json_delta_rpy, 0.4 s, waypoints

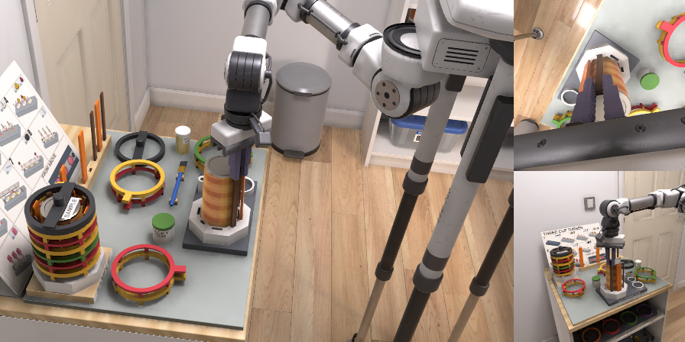R 544 145 219, -1 2 -100, 69 72 1, 11. Base. Camera 470 1077 1005, 3 -77 -64, -99 -11 8

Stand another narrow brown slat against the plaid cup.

{"arm": {"position": {"x": -0.1, "y": 0.0, "z": -9.1}, "grip": 0.00}, "base": {"forward": 0.2, "left": -0.2, "turn_left": 0.0}}
